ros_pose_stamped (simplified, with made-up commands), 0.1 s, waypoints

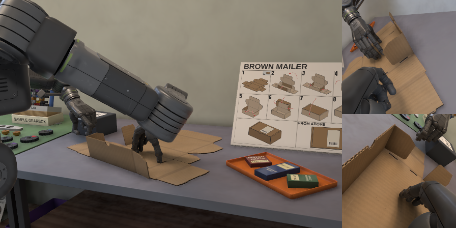R 480 -38 14, 1 4 -100, 4 100 4, 96, tips 15 -9 122, 21 106 124, 3 108 125, -13 107 122, -28 104 102. L 457 265 31, 0 -13 -99, 2 99 -13, 29, tips 16 -17 107, 16 -77 107, 6 -43 74, -10 -40 66, -22 -39 60. Base. Camera -356 -944 427, 71 67 -22, 68 -73 -4
right_pose: {position: {x: 0.4797, y: -0.0384, z: 0.0141}, orientation: {x: 0.020, y: 1.000, z: 0.019, w: 0.007}}
right_gripper: {position: 0.0960}
right_thumb: {thumb_x: 0.0149, thumb_y: -0.0090, thumb_z: 0.1224}
right_index: {index_x: 0.0211, index_y: 0.1057, index_z: 0.1242}
right_middle: {middle_x: 0.0032, middle_y: 0.1082, middle_z: 0.1250}
right_ring: {ring_x: -0.0125, ring_y: 0.1067, ring_z: 0.1216}
right_little: {little_x: -0.0282, little_y: 0.1044, little_z: 0.1022}
left_pose: {position: {x: 0.4571, y: 0.2648, z: 0.0308}, orientation: {x: -0.012, y: -0.998, z: 0.064, w: 0.000}}
left_gripper: {position: 0.0285}
left_thumb: {thumb_x: 0.0162, thumb_y: -0.0167, thumb_z: 0.1066}
left_index: {index_x: 0.0160, index_y: -0.0771, index_z: 0.1075}
left_middle: {middle_x: 0.0061, middle_y: -0.0434, middle_z: 0.0742}
left_ring: {ring_x: -0.0099, ring_y: -0.0400, ring_z: 0.0661}
left_little: {little_x: -0.0217, little_y: -0.0394, little_z: 0.0596}
base: {forward: 0.0000, left: 0.0000, turn_left: 0.000}

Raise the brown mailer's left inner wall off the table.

right_pose: {position: {x: 0.4762, y: -0.0389, z: 0.0054}, orientation: {x: 0.022, y: 1.000, z: 0.010, w: 0.000}}
right_thumb: {thumb_x: 0.0194, thumb_y: -0.0084, thumb_z: 0.1230}
right_middle: {middle_x: 0.0047, middle_y: 0.1043, middle_z: 0.1259}
left_pose: {position: {x: 0.4575, y: 0.2648, z: 0.0312}, orientation: {x: -0.012, y: -0.998, z: 0.064, w: 0.001}}
left_thumb: {thumb_x: 0.0160, thumb_y: -0.0167, thumb_z: 0.1069}
left_index: {index_x: 0.0156, index_y: -0.0766, index_z: 0.1074}
left_middle: {middle_x: 0.0061, middle_y: -0.0434, middle_z: 0.0748}
left_ring: {ring_x: -0.0099, ring_y: -0.0400, ring_z: 0.0662}
left_little: {little_x: -0.0216, little_y: -0.0394, little_z: 0.0597}
base: {forward: -0.0001, left: 0.0005, turn_left: 0.000}
